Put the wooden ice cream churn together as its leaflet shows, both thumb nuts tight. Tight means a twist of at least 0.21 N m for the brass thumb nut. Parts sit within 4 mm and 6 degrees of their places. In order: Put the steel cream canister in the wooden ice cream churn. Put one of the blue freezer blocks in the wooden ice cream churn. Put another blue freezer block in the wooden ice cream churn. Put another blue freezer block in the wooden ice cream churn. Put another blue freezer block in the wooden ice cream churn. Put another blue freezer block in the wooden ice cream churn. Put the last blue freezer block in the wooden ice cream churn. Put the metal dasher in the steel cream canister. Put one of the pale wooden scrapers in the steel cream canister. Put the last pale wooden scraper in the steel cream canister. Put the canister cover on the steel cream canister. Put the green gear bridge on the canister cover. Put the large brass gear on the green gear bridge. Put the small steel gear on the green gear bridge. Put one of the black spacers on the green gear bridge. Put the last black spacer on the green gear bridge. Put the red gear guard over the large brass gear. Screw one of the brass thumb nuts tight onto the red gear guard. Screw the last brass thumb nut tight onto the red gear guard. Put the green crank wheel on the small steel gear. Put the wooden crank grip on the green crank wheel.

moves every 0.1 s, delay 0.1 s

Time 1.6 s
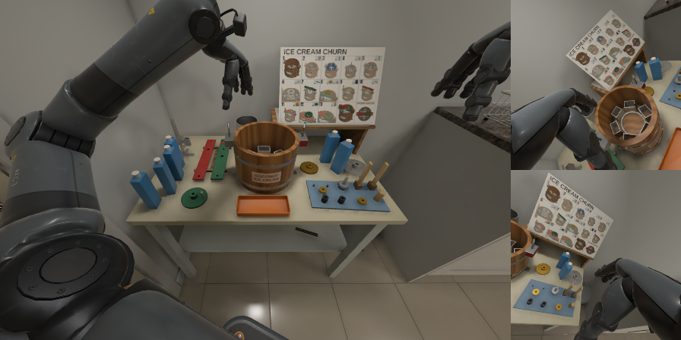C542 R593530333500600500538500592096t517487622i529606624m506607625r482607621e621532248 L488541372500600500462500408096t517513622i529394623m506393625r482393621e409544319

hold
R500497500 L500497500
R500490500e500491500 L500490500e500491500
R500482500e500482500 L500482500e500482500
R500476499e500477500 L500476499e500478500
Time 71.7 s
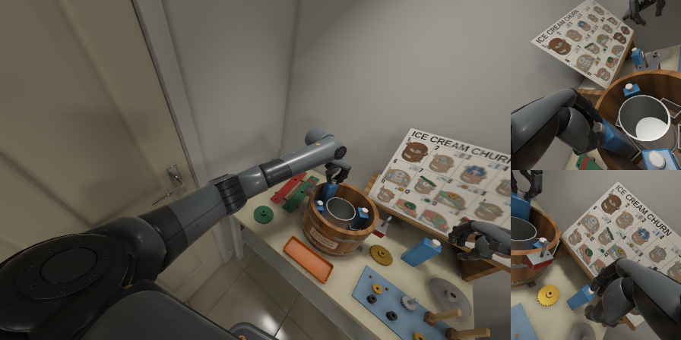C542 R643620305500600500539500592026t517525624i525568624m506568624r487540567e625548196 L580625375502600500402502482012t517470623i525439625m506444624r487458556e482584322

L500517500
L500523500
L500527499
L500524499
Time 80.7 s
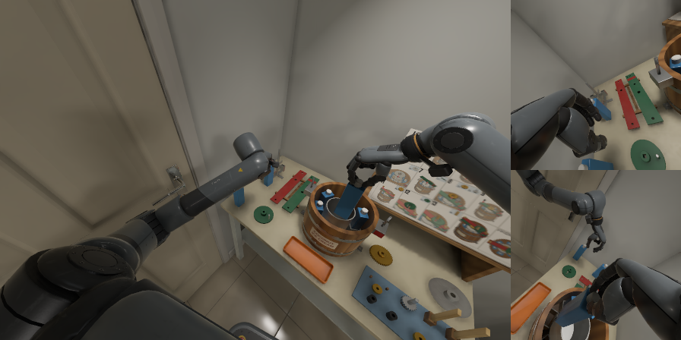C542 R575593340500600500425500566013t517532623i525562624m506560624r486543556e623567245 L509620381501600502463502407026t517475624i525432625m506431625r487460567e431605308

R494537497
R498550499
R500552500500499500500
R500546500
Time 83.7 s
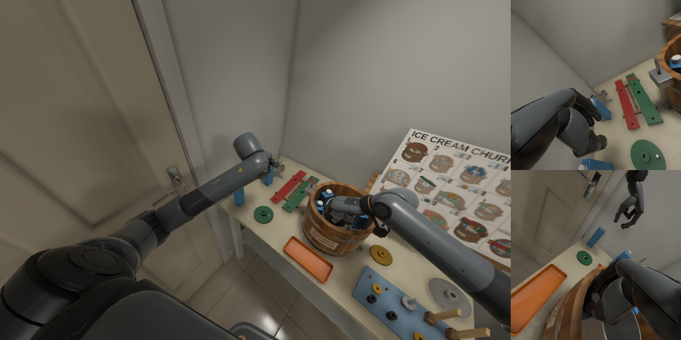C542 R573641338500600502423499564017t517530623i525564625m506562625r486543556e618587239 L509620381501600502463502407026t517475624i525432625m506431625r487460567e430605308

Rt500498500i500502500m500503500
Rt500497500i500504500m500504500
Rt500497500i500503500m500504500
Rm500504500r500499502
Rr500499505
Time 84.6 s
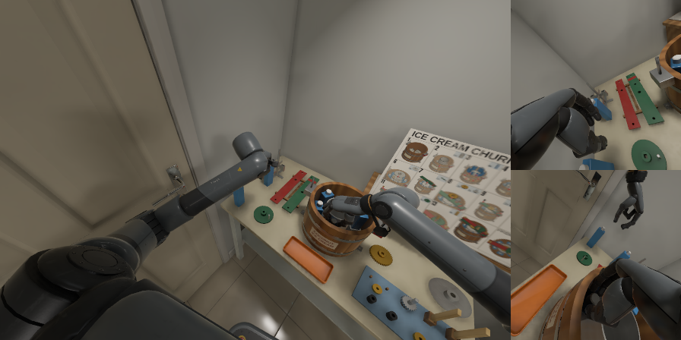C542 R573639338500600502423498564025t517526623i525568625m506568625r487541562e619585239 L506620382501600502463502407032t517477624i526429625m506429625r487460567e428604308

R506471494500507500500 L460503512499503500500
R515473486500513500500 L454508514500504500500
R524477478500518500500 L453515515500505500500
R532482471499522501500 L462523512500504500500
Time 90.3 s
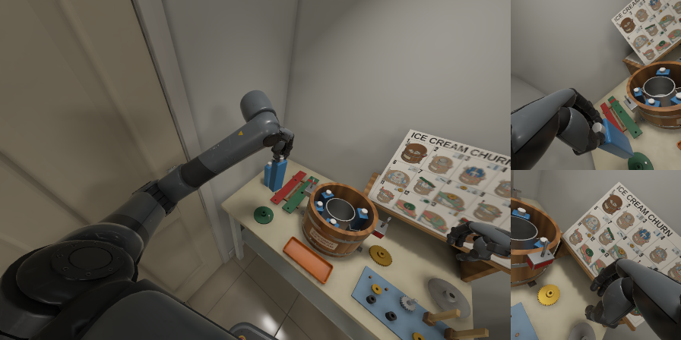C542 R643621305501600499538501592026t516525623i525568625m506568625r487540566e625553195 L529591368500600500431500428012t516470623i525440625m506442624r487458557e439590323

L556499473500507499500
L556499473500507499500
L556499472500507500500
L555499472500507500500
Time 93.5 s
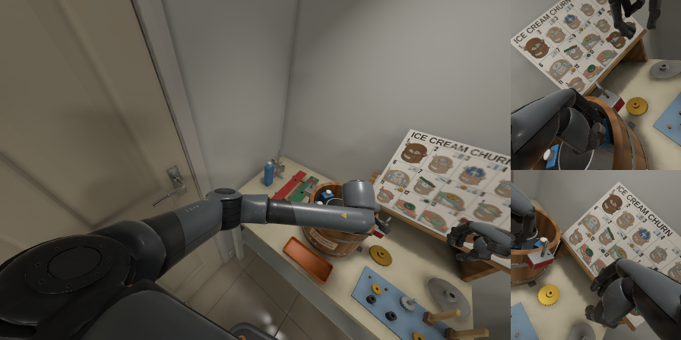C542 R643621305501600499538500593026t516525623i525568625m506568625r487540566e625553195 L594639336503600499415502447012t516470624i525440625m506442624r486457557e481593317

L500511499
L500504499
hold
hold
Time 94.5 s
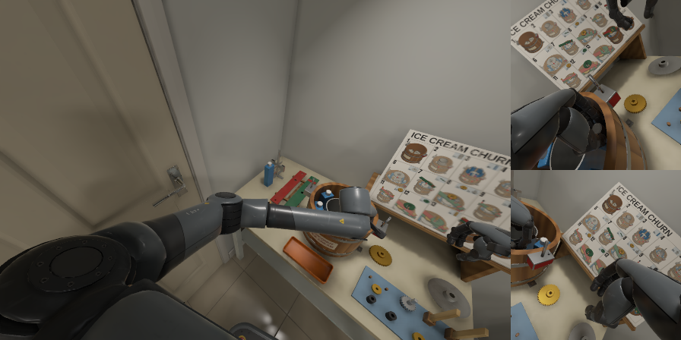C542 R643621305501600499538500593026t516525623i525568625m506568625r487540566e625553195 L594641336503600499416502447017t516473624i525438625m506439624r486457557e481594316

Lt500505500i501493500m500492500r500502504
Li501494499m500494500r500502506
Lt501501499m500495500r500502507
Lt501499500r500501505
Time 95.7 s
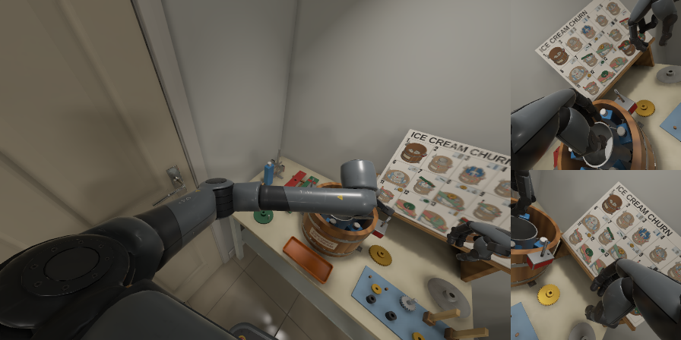C542 R643621305500600499538500593026t516525623i525568625m506568625r487540566e625553195 L584615341502600500418502443026t517475623i525432624m506432625r487460567e473587324

L449475529500495501500
L447482531500495501500e455495509
L446487532500495501500e454494506
L445491532499495501500
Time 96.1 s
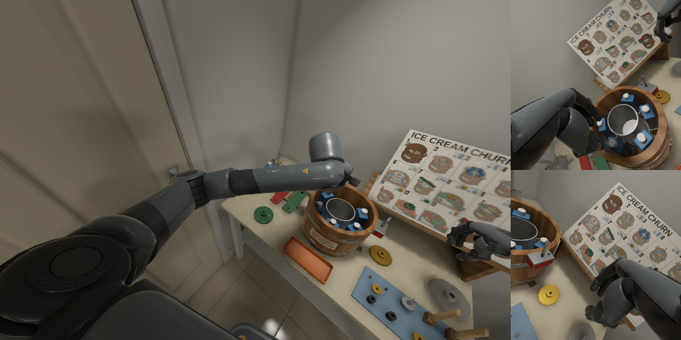C542 R643621305501600499538500593026t516525623i525568625m506568625r487540566e625553195 L561606354502600501423502436026t517475623i525432624m506432625r487460567e454585328

L444495532499496501500
L444497532500496501500
L447499531500495501500
L453500528500496501500
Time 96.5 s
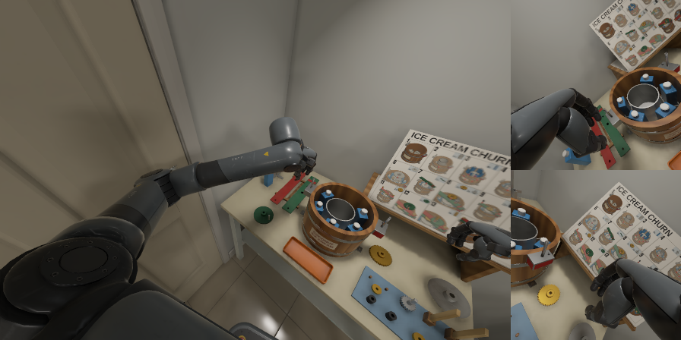C542 R643621305501600499538500593026t516525623i525568625m506568625r487540566e625553195 L534605369502600500428501431026t517475623i525432624m506432625r487460567e435584326

L464501521500497501500
L477503513
L488503507
hold
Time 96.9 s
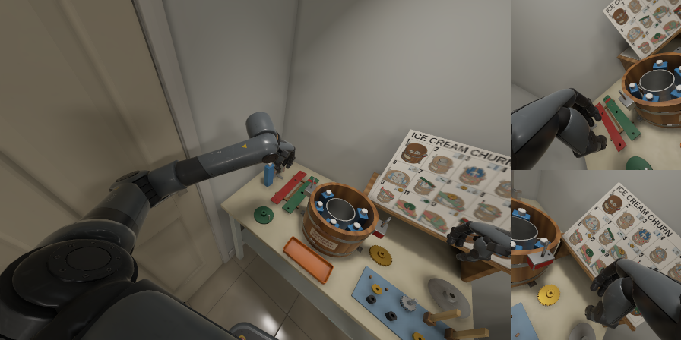C542 R643621305501600499538500593026t516525623i525568625m506568625r487540566e625553195 L525605375501600500429501429026t517475623i525432624m506432625r487460567e427582323

hold
hold
B501500496
B503500486
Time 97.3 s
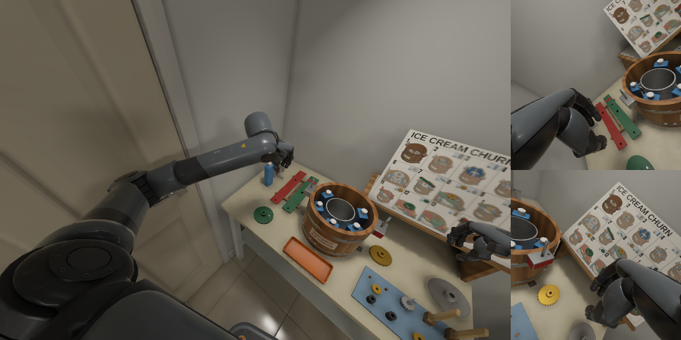C542 R643621305501600499538500593026t516525623i525568625m506568625r487540566e625553195 L525605375501600500429501429026t517475623i525432624m506432625r487460567e427582323

B506500470
R502501499 L502501500 B510500454
B512499442
R503501499501501500500 L503500500 B514499434
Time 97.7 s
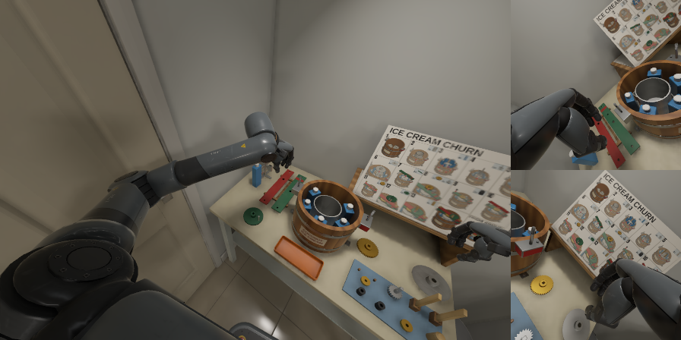C542 R643621305501600499538500592026t516525623i525568625m506568625r487540566e625552195 L525606375501600500429501429026t517475623i525432624m506432625r487460567e427583323

L502499499 B515499431
B515499431
B514499434
B513499441
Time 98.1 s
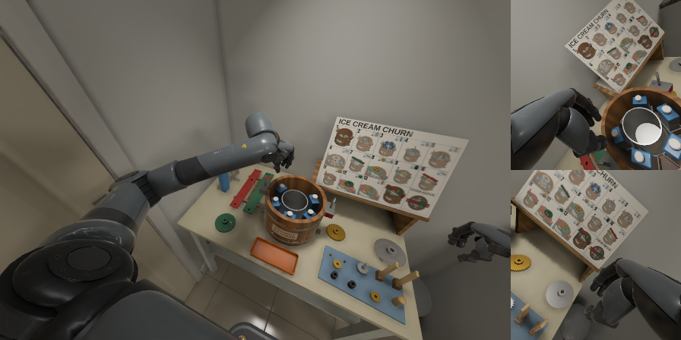C542 R643621305501600500539500592026t516525623i525568625m506568625r487540566e625552195 L525605374501600500429501429026t517475623i525432624m506432625r487460567e427582323

B511499451
R499500500 L499500500 B508500464
B505500479
B502500493
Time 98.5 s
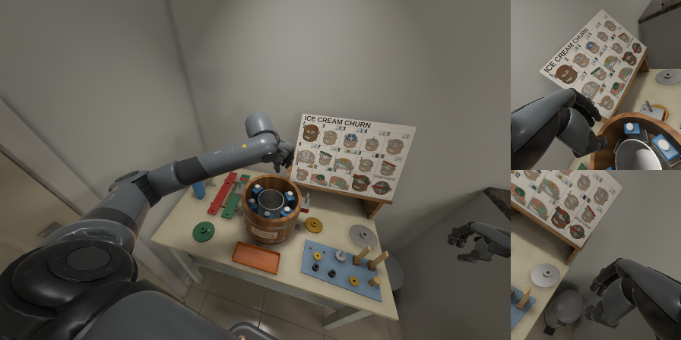C542 R643622305501600500539500592026t516525623i525568625m506568625r487540566e624552195 L525606374501600500429501429026t517475623i525432624m506432625r487460567e426582323

R497498501 L496499500
hold
hold
R501501500
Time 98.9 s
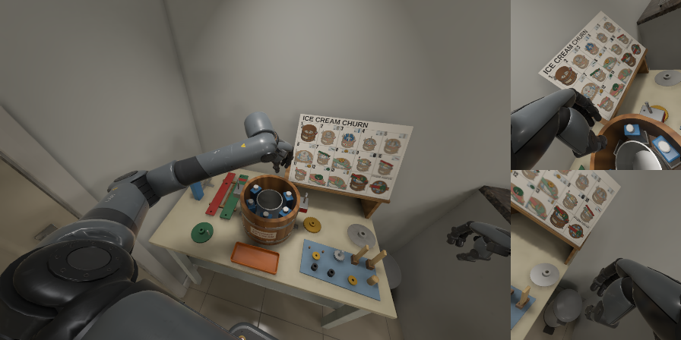C542 R643621305501600500539500592026t516525623i525568625m506568625r487540566e625553195 L525605375501600500429501429026t517475623i525432624m506432625r487460567e427582323

hold
R500500500
hold
hold
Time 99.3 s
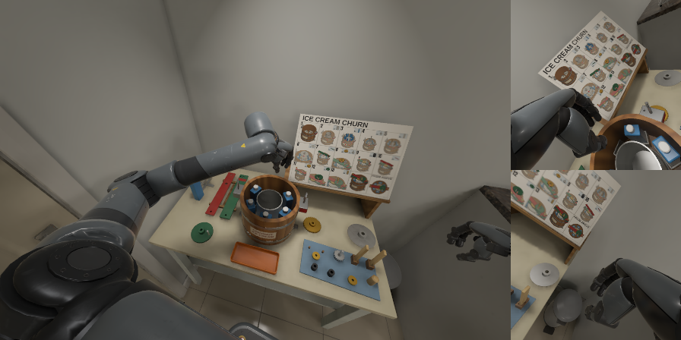C542 R643621305501600500539500592026t516525623i525568625m506568625r487540566e625553195 L525605375501600500429501429026t517475623i525432624m506432625r487460567e427582323

hold
L486500504500499500500t500504500i500496500m500496500
L471500508500498500500
L464500509500497500500
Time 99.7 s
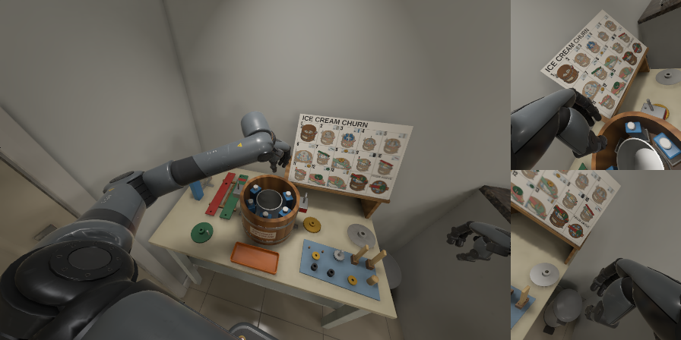C542 R643622305501600500539500592026t516525623i525568625m506568625r487540566e624553195 L518605376501600501430501428031t517477624i526430624m506429625r487460567e421582321

L462500509500497500500
L453500512500497500500
L443501515500496500500
L438502516500495500500
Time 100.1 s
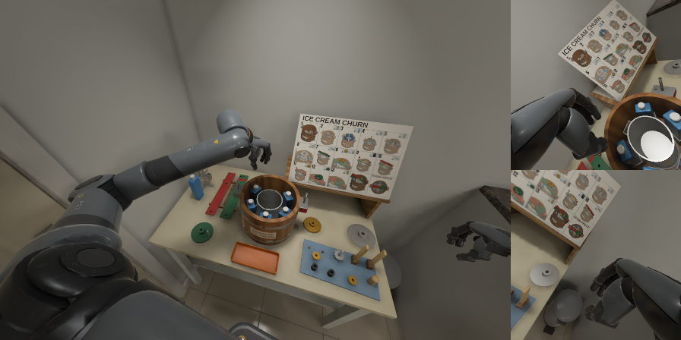C542 R643622305501600500539500592026t516525623i525568625m506568625r487540566e625553195 L498606381501600501434501425034t517479624i526428624m506428625r487460567e408578313

L437503517500495500500
L437505517500495500500
L437507517500495501500
L438508517500494501500
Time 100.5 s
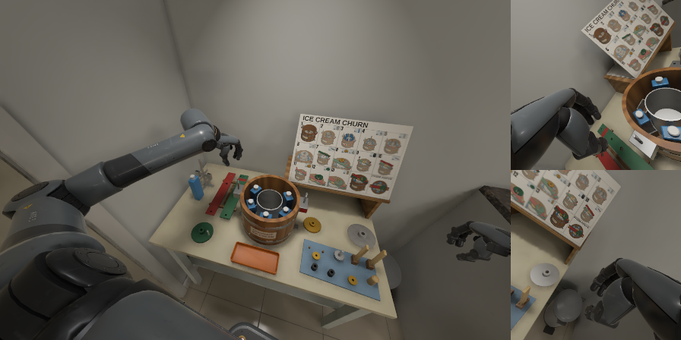C542 R643621305501600500539500592026t516525623i525568625m506568625r487540566e625553195 L470608389501600501440502420034t517479624i526428624m506428625r487460567e396571302

L439510516500494500500
L439514516499495500500
L439518516500495501500
L442525515500494501500
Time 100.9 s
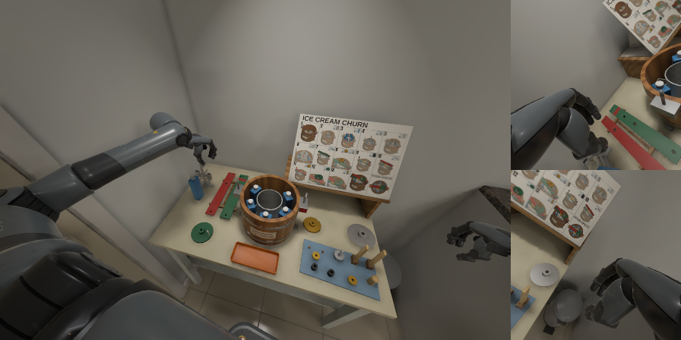C542 R643621306501600500539500592026t516525623i525568625m506568625r487540566e625553195 L443614396501600501447502415034t517479624i526428624m506428625r487460567e390568294

L447532514500494501500
L458539511500495501500
L470542508500496500500
L484535504
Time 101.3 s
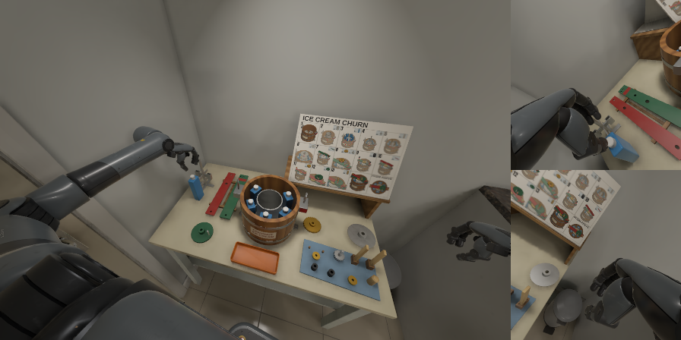C542 R643621305501600500539500592026t516525623i525568625m506568625r487540566e625553195 L424630400502600501453501412034t517479624i526428624m506428625r487460567e391575292

L495525502501499501500
L500513500
hold
hold
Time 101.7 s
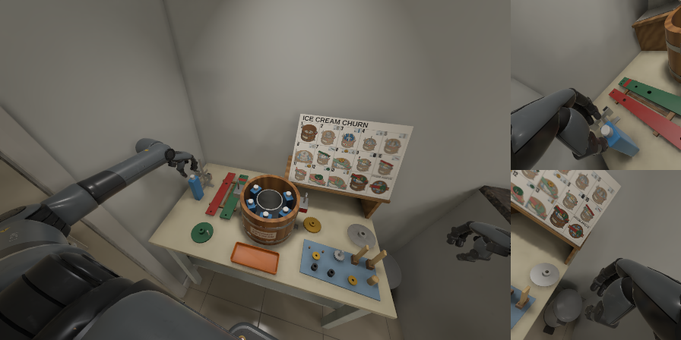C542 R643621305501600500539500592026t516525623i525568625m506568625r487540566e625553195 L422637401501600501454502411034t517479624i526428624m506428625r487460567e392578292

hold
L501509502499500500500
L503517504499501500500
L503519503
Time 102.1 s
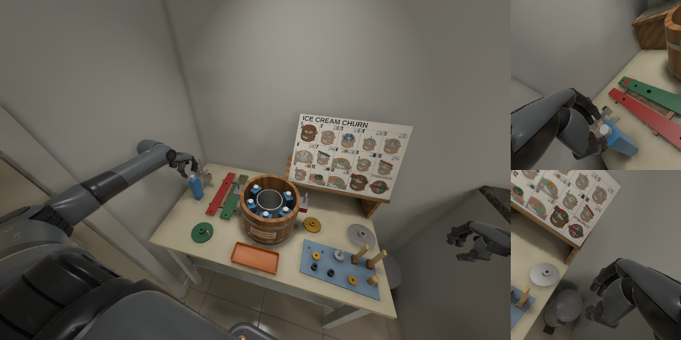C542 R643621306501600500539500592026t516525623i525568625m506568625r487540566e625553195 L423641402501600500453501412034t517479624i526428624m506428625r487460567e394580294

L501515501t500496500i500502500m500503500
L500508500t500494500i500504500m500505500
Lm500505500
Lt500495500i500504500m500505500
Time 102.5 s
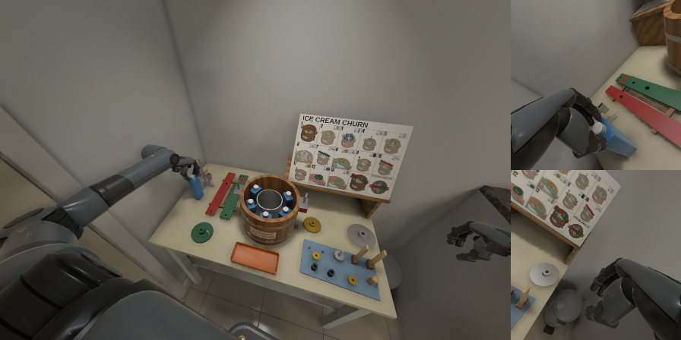C542 R643621305501600500539500592026t516525623i525568625m506568625r487540566e625553195 L423645402501600501453501412026t517474624i525431624m506432625r487460567e395582294

Lt500496500i500504500m500505500
L500500500i500504500m500505500
Lt500496500i500504500m500505500
Lt500496500i500504500m500505500
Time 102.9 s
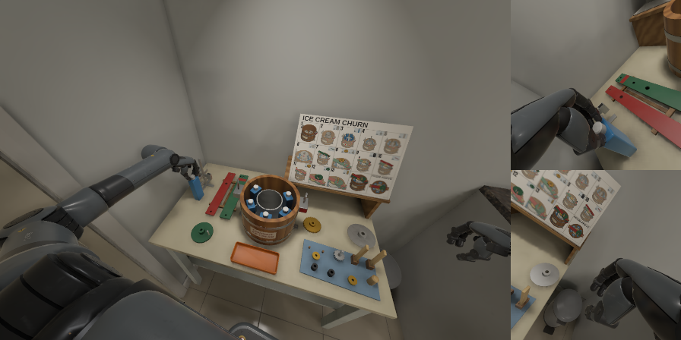C542 R643621305501600500539500592026t516525623i525568625m506568625r487540566e625553195 L423645402501600501453501412017t517471624i525436625m506438625r487460567e395582294

Lt500501500i500499500m500505500
Li500499500m500505500
Lt501494499i500503499m500502499
Lt501485496i499507498m500504497r500500498
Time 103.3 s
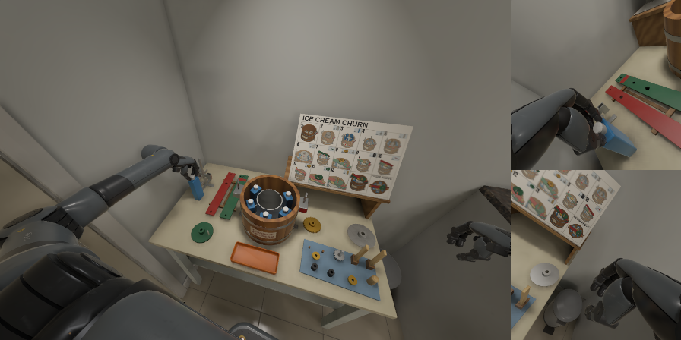C542 R643621305501600500539500592026t516525623i525568625m506568625r487540566e625553195 L423645402501600501453501412016t517471624i525436625m506442625r487460567e395582294

Lr500500497
Lt501486496i499507498m500505498
L500498500t502485496i499509498m500506498r500500497
L500491500t502484495m500507497r500500497
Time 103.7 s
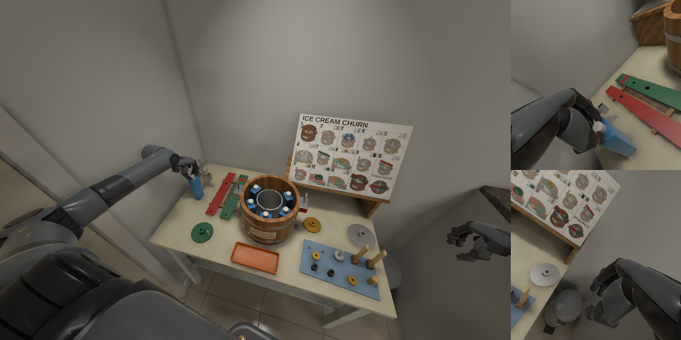C542 R643621305501600500539500592026t516525623i525568625m506568625r487540566e625553195 L423645402501600500453501412013t516468623i525436625m506442624r487460563e395582294

L500481500500501500500i499510497
L500465500500503500500t502482494i499511496m500508496r500500497e493481502
L500451499500504500500t503479493i499512496m500509496e491474501
L501441499500505500500t503477492i499513496r500500497
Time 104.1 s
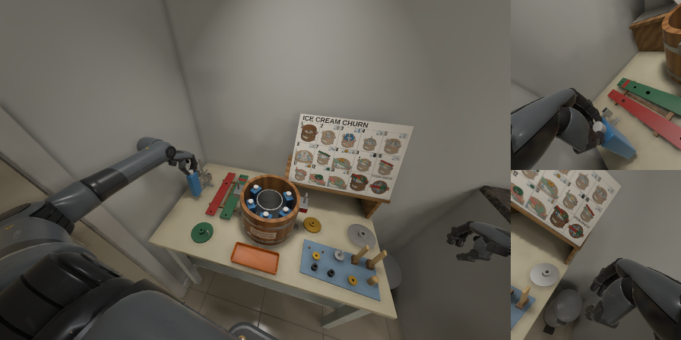C542 R643621305501600500539500592026t516525623i525568625m506568625r487540566e625553195 L423631402501600501450501413012t516468623i525437625m506442624r487460560e392575294

L503437499500507500500r500499497
L509437499499509500500
L516440498499512500500m500510495
L527449496499515500500r500499499
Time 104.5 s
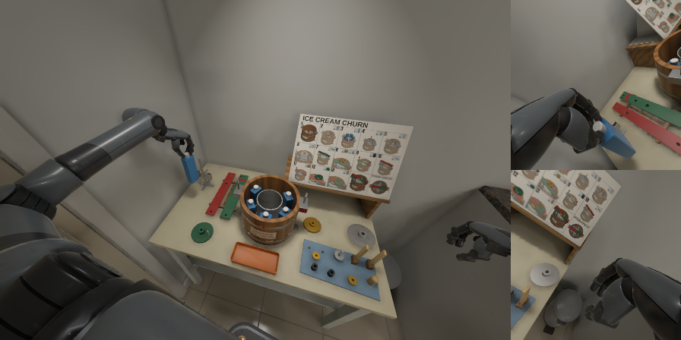C542 R643621305501600500539500592026t516525623i525568625m506568625r487540566e625553195 L427604401501600500439501421011t516467623i525436625m506442624r487459557e391565297

L536460494500517500500
L545472493500519499500
L551482492499521499500
L554491492499521500500
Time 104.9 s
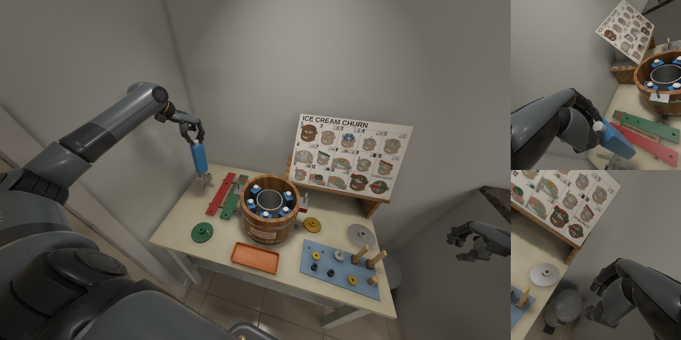C542 R643621305501600500539500592026t516525623i525568625m506568625r487540566e625553195 L446591398501600500418501442011t516467623i525436625m506442624r487458556e396564305

L555496492500521500500
L555498492500521499500
L555499491500521499500
L555499491500521500500e530505524
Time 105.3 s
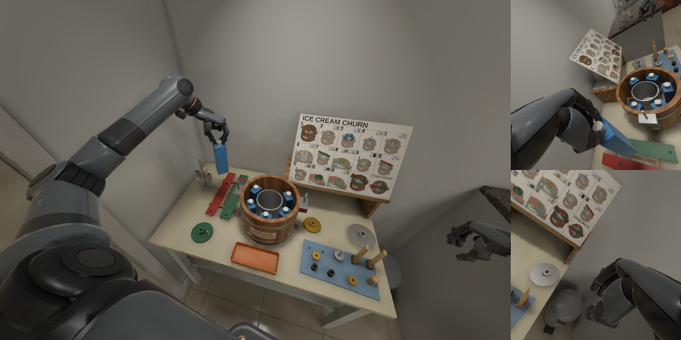C542 R643621305501600500539500592026t516525623i525568625m506568625r487540566e625553195 L470591395501600499404501471011t516467623i525436625m506442624r487458556e407568315

L555499491500520500500e533504524
L555498491500520499500e536504523
L555499491500521499500e539501522
L555499491500521499500
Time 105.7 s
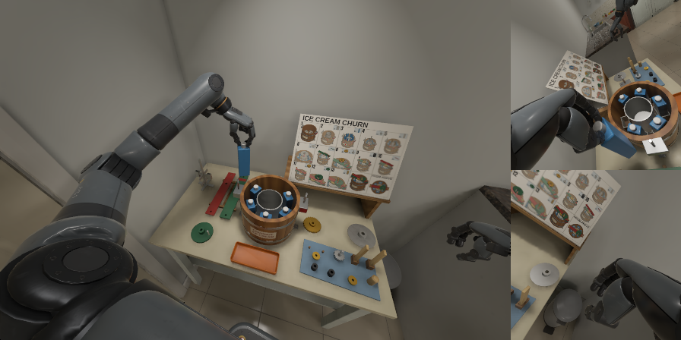C542 R643621305501600500539500592026t516525623i525568625m506568625r487540566e625553195 L495590391501600499400501503011t516467623i525436625m506442624r487458556e423569326

L554499491500520500500
L548499492500518500500
L541501493500515500500
L529509494500511500500t504478492i499514495m500509496r500499500
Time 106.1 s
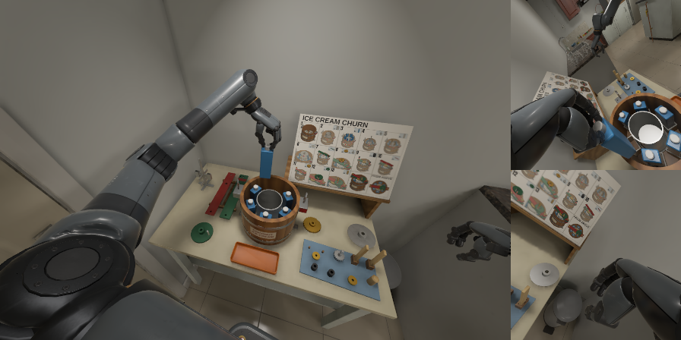C542 R643621305501600500539500592026t516525623i525568625m506568625r487540566e625553195 L516591388500600498405501531011t516467623i525436625m506442624r487458556e442568333

L518519497500508499500
L507536499500504499500
L502550500500502500500
L499553500500502500500
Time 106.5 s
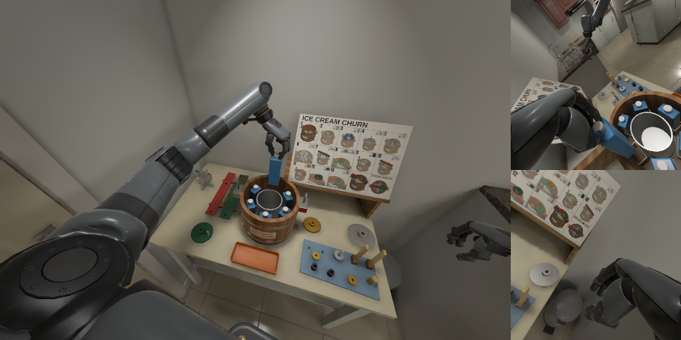C542 R643621305501600500539500592026t516525623i525568625m506568625r487540566e625553195 L521606387500600498408501539011t517467623i525436625m506442624r486457556e447573332

L500547500
L500534499
L500520499501500500500
L500508499
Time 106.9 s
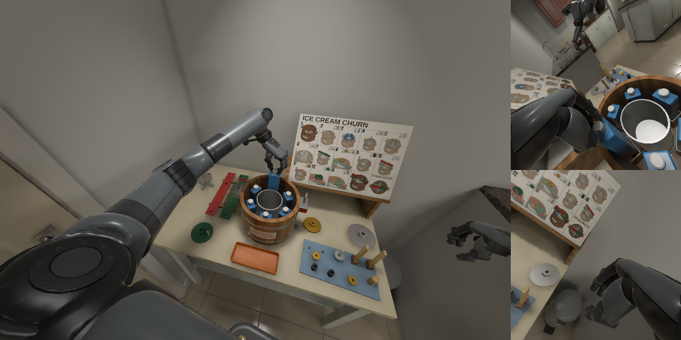C542 R643621305501600500539500592026t516525623i525568625m506568625r487540566e625553195 L521622387501600498408501540011t517467623i525436625m506442624r486457556e448579330

L500502499
hold
hold
L499501500500500499500
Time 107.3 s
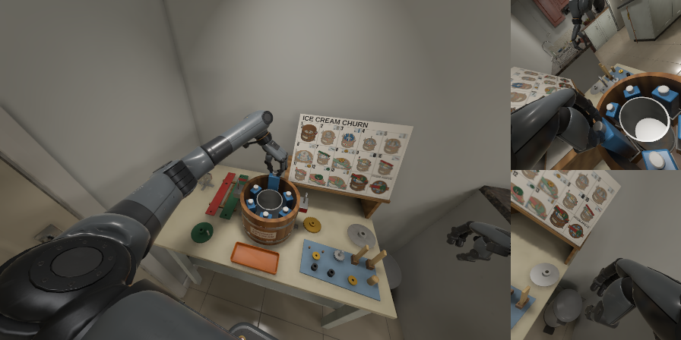C542 R643621305501600500539500592026t516525623i525568625m506568625r487540566e625553195 L522623387501600498408501540011t517467623i525436625m506442624r486457556e449580330

L498504501501499498500
L498507501
L499510500
L500515500
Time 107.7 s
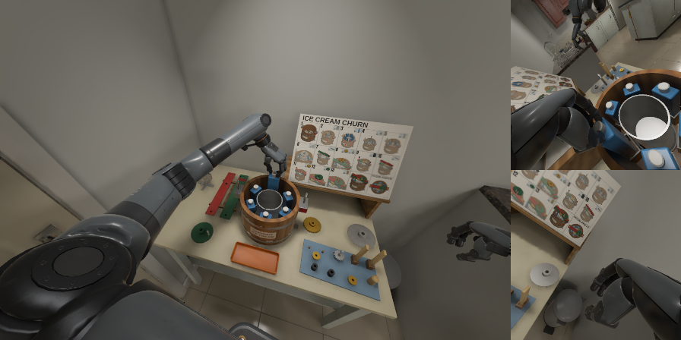C542 R643621305501600500539500592026t516525623i525568625m506568625r487540566e625553195 L521627388502600499408503539011t517467623i525436625m506442624r486457556e448581329

L501519500e503503499
L500524500e504504499
L499527500
L500522500
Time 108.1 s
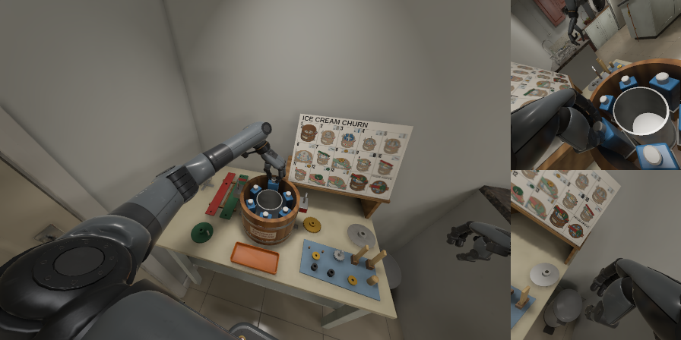C542 R643622305501600500539500592026t516525623i525568625m506568625r487540566e625553195 L521637388502600499408503539011t517467623i525436625m506442624r486457556e450584328

L500513499
hold
L500500500
hold
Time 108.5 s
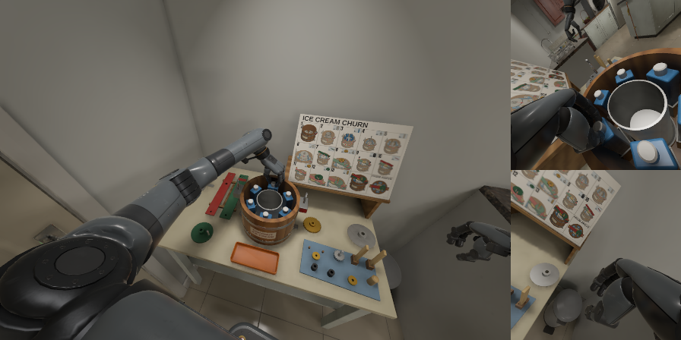C542 R643622305501600500539500592026t516525623i525568625m506568625r487540566e625553195 L521641388502600499408503539011t517467623i525436625m506442624r486457556e451585328

hold
L500500499t502483494i499511496m500506497
Lt501494498i500504499m500502499
L500500500t500501500i500499500m500499500
Lt500501500m500499500
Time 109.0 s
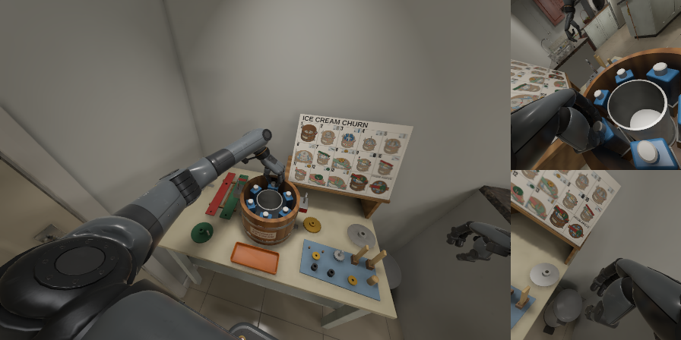C542 R643621305501600500539500592026t516525623i525568625m506568625r487540566e625553195 L521641388502600499408503539013t517468624i525436625m506442624r486457556e451585328

Lt500501500i500498500m500498500
Lt500502500i500498500m500497500
Lt500505500i501494500m500492500r500501502
Lt500506500i500495500m500491500r500501505
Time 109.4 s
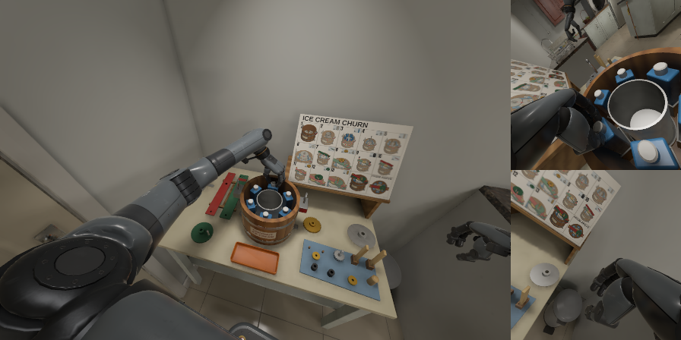C542 R643622305501600500539500592026t516525623i525568625m506568625r487540566e625553195 L521641388502600499408503539020t516472624i525433625m506438624r486457557e451585328

Lt500504500i500498500m500494500r500501505
Lt500501500i500502500r500501505
L500498500r500501505
L500491500r500501504
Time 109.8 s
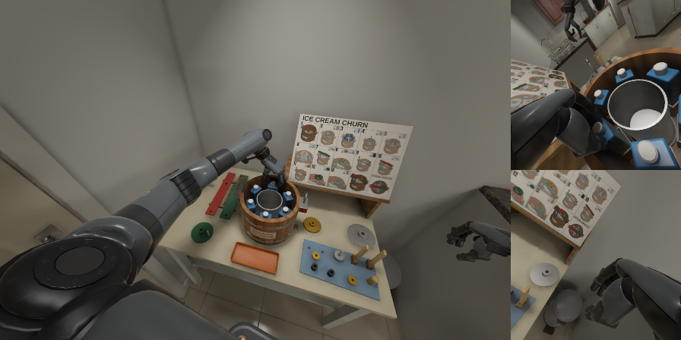C542 R643622305501600500539500592026t516525623i525568625m506568625r487540566e625553195 L521641388502600499408503539027t516475624i525432625m506432624r487459563e451585328

L499482500t500501500i500499500m500499500r500501503
L498476500500499500500t500501500i500499500r500501502
L496475501500497500500
L488481505500493499500
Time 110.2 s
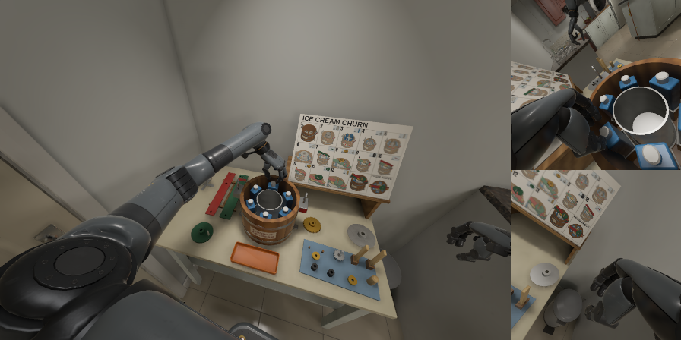C542 R643622305501600500539500592026t516525623i525568625m506568625r487540566e625553195 L521631388502600499407502537028t516476624i526431625m506431624r487460566e448583329

L477489509500489499500
L465494514499484500500
L456496518499480500500e465498492
L452497520500478500500
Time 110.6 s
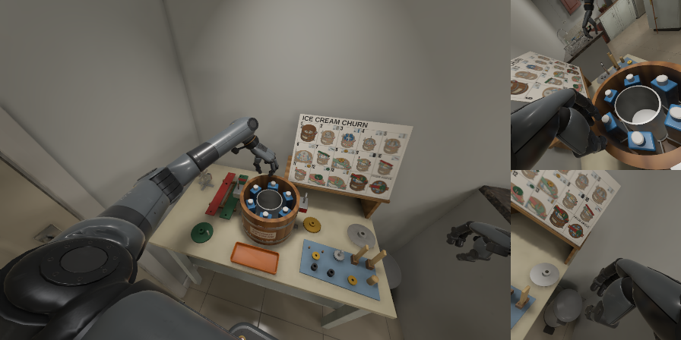C542 R643622305501600500539500592026t516525623i525568625m506568625r487540566e625553195 L506628394503600499401503514028t516476624i526431625m506431624r487460567e435583326

L451498519500478500500
L450499519500478500500
L450500520500478500500
L451500520500478500500
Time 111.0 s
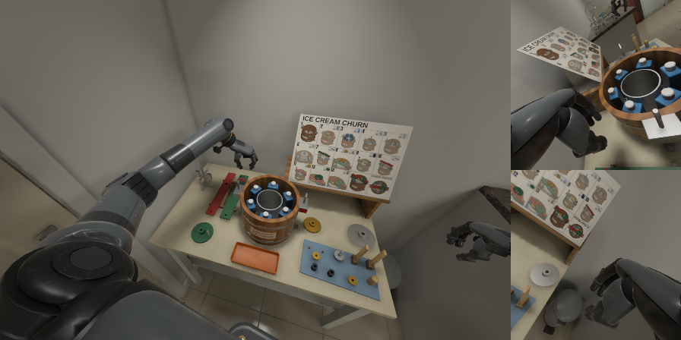C542 R643622305501600500539500592026t516525623i525568625m506568625r487540566e625553195 L484627403503600500402503480028t516476624i526431625m506431624r487460567e421582320

L451500520500478500500
L450500520501478500500
L450500520501478500500
L450500520500478500500e485492493
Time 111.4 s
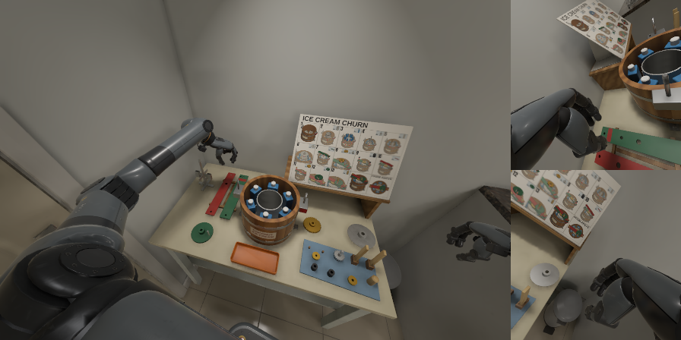C542 R643622305501600500539500592026t516525623i525568625m506568625r487540566e625553195 L462628411503600502415503448028t516476624i526431625m506431624r487460567e413581315

L451500520500478501500
L451501519500478501500
L452500519501479500500
L455500518501480500500
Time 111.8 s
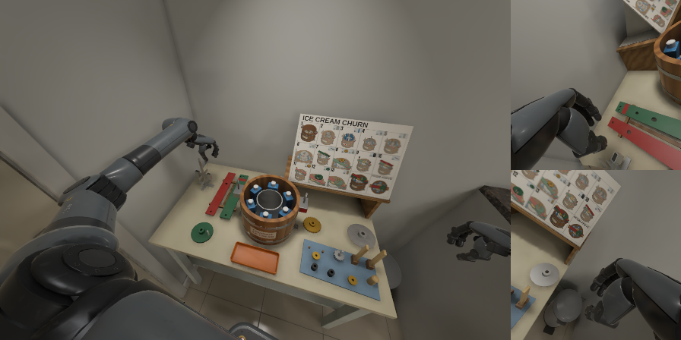C542 R643621305501600500539500592026t516525623i525568625m506568625r487540566e625553195 L438627421502600502440503420028t516476624i526431625m506431624r487460567e409578314

L461501515501483501500
L474502511500488501500
L486503507500493500500
L494502503
